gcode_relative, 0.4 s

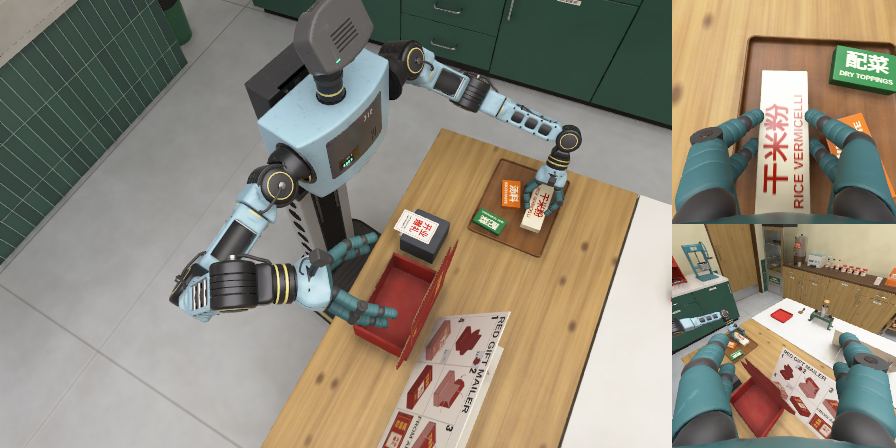R 430 -313 1405, 58 72 -38, 78 -62 2, 112, tips 19 -66 131, 19 66 131, -19 66 131, -19 -66 131. L 512 355 820, 13 -55 -83, -97 -24 0, 41, tips 19 29 131, 19 -29 131, -19 -34 132, -19 34 132. Base. Camera 619 -513 2088, -39 30 -87, 75 65 -11

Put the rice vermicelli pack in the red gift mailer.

T1 G91 G1 X-0.4 Y0.0 Z0.2
T2 G91 G1 X-0.5 Y-0.3 Z28.6 A0.0 B0.0 C0.0 S42.1
T2 M100 (middle) 0.0 3.4 -0.6
T2 M100 (ring) 0.0 -3.7 -0.8
